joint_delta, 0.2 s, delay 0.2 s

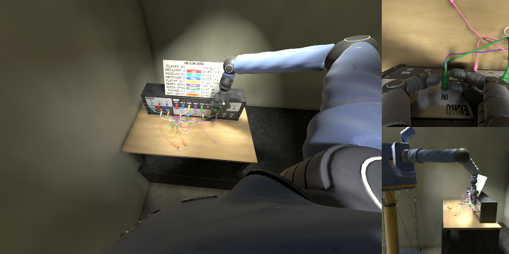R joints 92 60 -112 102 -68 -6 66, 719 -448 141, 6 -1 -100, 42 91 1, 16, tips 0 -21 159, 15 18 160, -15 17 159. Torso joints 904. Head -19 53. Camera 125 -15 853, 57 -20 -80, -32 -95 1

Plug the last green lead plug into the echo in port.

R512509508521480507517507t500499500i500503500m500507501 E501500
